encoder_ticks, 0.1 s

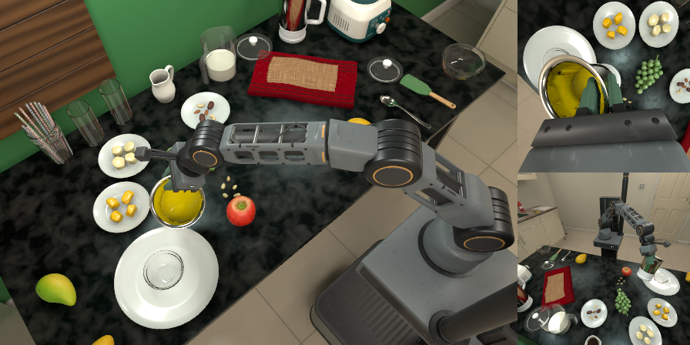R joints -41 43 60 4 44 -26, 567 453 250, 38 39 -84, 87 -46 18, 16. Torso joints 480. Camera 88 589 1056, 39 -32 -86, -64 -77 -1
1581,2541,2726,2093,2550,1753,16,480

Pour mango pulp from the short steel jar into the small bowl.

1528,2621,2620,1952,2543,1831,0,481
